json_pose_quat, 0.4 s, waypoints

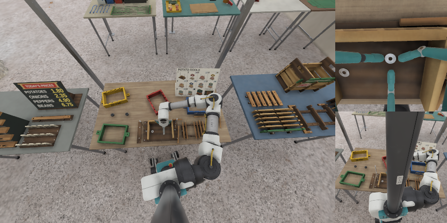R 428 -71 7, 1 2 -100, -69 -73 -2, 31, tips 0 -22 168, 19 11 167, -19 11 167. Base. Camera 97 -22 1052, 42 -11 -90, -26 -97 0
{"arm": {"position": [0.428, -0.071, 0.007], "rotation": [0.009, -0.929, 0.370, -0.003], "gripper": 0.031, "thumb": [0.000, -0.022, 0.168], "index": [0.019, 0.011, 0.167], "middle": [-0.019, 0.011, 0.167]}, "base": [0.000, 0.000, 0.000]}

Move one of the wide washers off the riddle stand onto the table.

{"arm": {"position": [0.429, -0.070, -0.010], "rotation": [0.017, -0.929, 0.370, -0.005], "gripper": 0.032}}
